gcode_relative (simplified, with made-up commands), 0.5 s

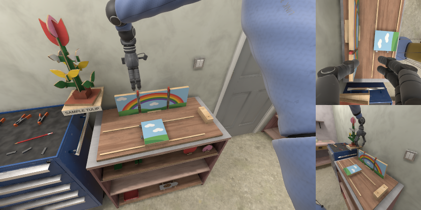R 817 11 307, -7 -4 -100, -99 -8 8, 50, tips 0 -37 177, 15 35 178, -15 37 179. Base. Head -9 39. Camera 142 -16 687, 77 -12 -63, -15 -99 0

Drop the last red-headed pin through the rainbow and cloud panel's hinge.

M2
